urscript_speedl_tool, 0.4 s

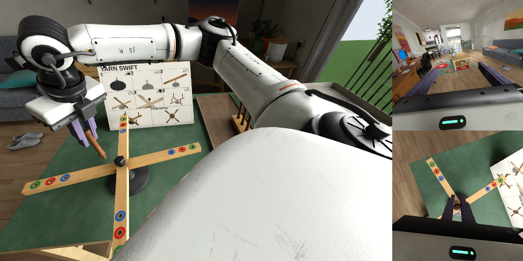R -302 316 295, -29 95 13, 40 0 92, 18. L -321 149 -659, -98 7 17, 17 0 99, 128. Base. Head -55 44. Camera 537, 0 69 72, 100 0 0

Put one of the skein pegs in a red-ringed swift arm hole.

speedl(in_tool([0.162, -0.162, 0.070, 0.18, 0.00, -0.53]), a=5) # right
rq_move(222) # right
speedl(in_tool([0.000, 0.000, 0.000, 0.00, 0.00, 0.00]), a=5) # left
rq_move(0) # left
set_base([0.000, 0.000, 0.000])
set_head([0.00, 0.00])
